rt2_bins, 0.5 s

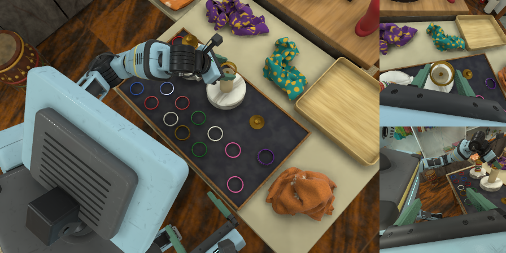R 304 -127 356, -3 92 -40, 100 2 -3, 110. L 658 174 199, 65 -18 -74, -27 -96 0, 59. Base. Camera 353 -151 1004, 11 29 -95, 80 -59 -9

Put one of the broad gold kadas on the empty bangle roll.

0 128 128 128 128 128 128 0 129 128 104 128 128 128 139 128 128 128
